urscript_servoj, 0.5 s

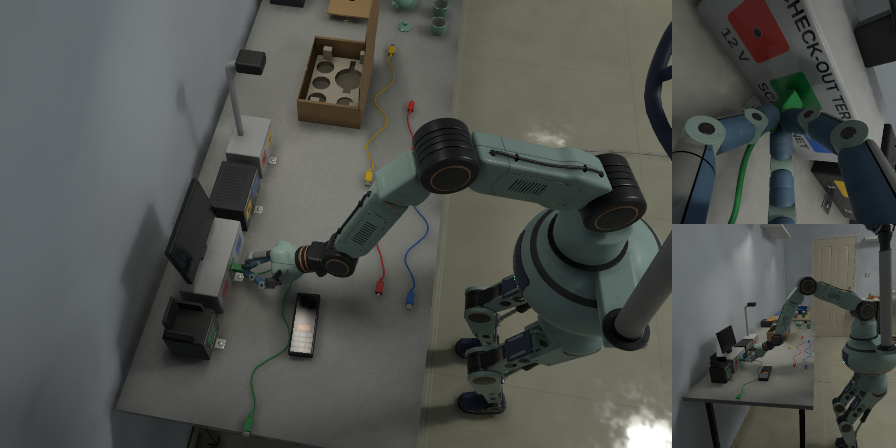R joints -11 53 96 24 -37 48, 698 84 60, 86 -7 -51, 18 -88 43, 4, tips 0 -12 147, 5 3 146, -12 4 147. Torso joints 287. Base. Camera 446 743 1338, 4 -53 -85, -100 -9 1
servoj([-0.1920, 0.9246, 1.6818, 0.4106, -0.6534, 0.8319])
rq_move(247)
set_thumb([0.000, -0.012, 0.147])
set_index([0.005, 0.003, 0.146])
set_middle([-0.012, 0.004, 0.147])
set_torso([0.287])
set_base([0.000, 0.000, 0.0000])

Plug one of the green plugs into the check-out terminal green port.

servoj([-0.1872, 0.9442, 1.6336, 0.4152, -0.6355, 0.8230])
rq_move(255)
set_thumb([0.000, -0.006, 0.144])
set_index([-0.001, 0.000, 0.142])
set_middle([-0.003, 0.002, 0.143])
set_base([0.000, 0.000, -0.0002])
